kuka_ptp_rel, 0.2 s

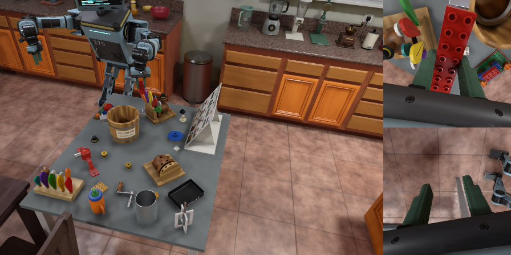R joints 123 44 -86 91 96 -100 120, 541 -257 282, 0 -1 -100, -95 -31 1, 44. L joints 131 49 -101 49 97 -98 -150, 595 520 293, 0 0 -100, 51 -86 0, 31. Torso joints 423. Base. Camera 1957 1183 1202, -76 -18 -63, -28 96 7

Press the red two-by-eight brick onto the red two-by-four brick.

R: PTP_REL {A1 0.02, A2 -0.14, A3 -0.01, A4 -0.06, A5 -0.01, A6 -0.03, A7 0.08}
L: PTP_REL {A1 -0.08, A2 -0.05, A3 0.00, A4 -0.27, A5 0.02, A6 0.03, A7 -0.21}
L: GRIP(1.4)
SET_base({forward 10.8, left -13.1, turn_left 1.81})
